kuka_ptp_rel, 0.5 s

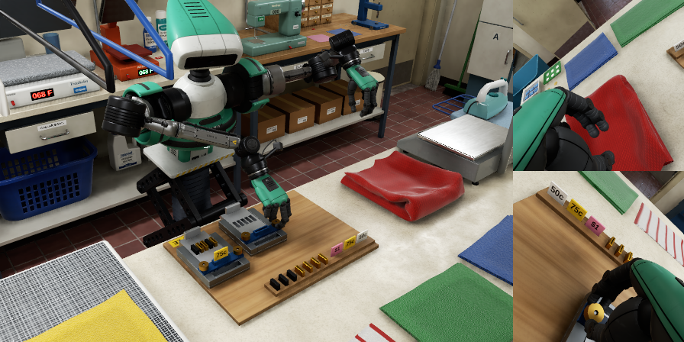R joints 131 39 -125 113 70 -56 81, 540 -105 62, -1 2 -100, 100 0 -1, 16, tips 14 31 124, 24 62 124, 5 63 125, -11 43 56, -22 41 51. L joints 108 73 -62 113 82 -93 37, 481 303 264, 1 0 -100, -100 0 -1, 24, tips 15 -28 124, 24 -66 125, 7 -66 125, -10 -40 66, -22 -39 60. Torso joints 214. Base. Camera 1346 -924 870, -64 59 -49, 67 74 2

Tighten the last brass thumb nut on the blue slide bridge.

R: PTP_REL {A1 -5.63, A2 -18.63, A3 4.14, A4 -18.81, A5 16.51, A6 -32.01, A7 44.03}
R: GRIP(1.2)
L: PTP_REL {A1 0.04, A2 -0.16, A3 -0.02, A4 0.03, A5 -0.07, A6 -0.10, A7 0.13}
